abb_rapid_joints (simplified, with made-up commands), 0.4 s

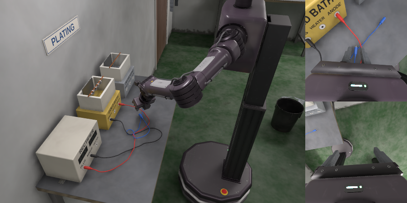R joints -18 140 21 93 -82 46 114, 462 -391 447, 0 0 -100, 0 -100 0, 110. L joints 61 68 -93 108 -33 -14 76, 479 218 75, 38 -34 -86, -66 -75 1, 28. Torso joints 806. Base. Camera 80 1158 925, 26 -74 -62, -95 -32 -1
T_ROB_R: MoveAbsJ [-17.8,139.6,20.9,92.6,-81.6,46.1,113.6], v10, fine, tool0;
T_ROB_R: g_MoveTo 110.0;
T_ROB_L: MoveAbsJ [61.2,68.1,-93.2,108.3,-32.7,-13.6,75.7], v10, fine, tool0;
T_ROB_L: g_MoveTo 28.1;
Set_torso [806.0];
Set_base [0.0,0.0,0.0];

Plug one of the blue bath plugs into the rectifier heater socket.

T_ROB_R: MoveAbsJ [-17.9,139.6,20.9,92.5,-81.6,46.1,113.6], v10, fine, tool0;
T_ROB_L: MoveAbsJ [57.8,65.2,-94.5,103.7,-28.3,-13.4,72.3], v100, fine, tool0;
T_ROB_L: g_MoveTo 21.1;
